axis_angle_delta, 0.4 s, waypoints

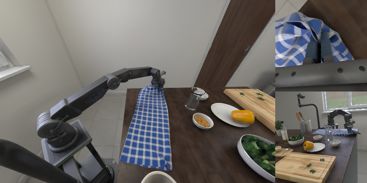R 693 -126 42, 41 -8 -91, 19 -97 17, 6. Camera 83 -440 492, 59 55 -59, 69 -73 0

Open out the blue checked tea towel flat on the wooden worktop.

position: 0.1 -0.1 0.0; rotation: -0.43 -0.88 -0.20 0.2; gripper: 4.5
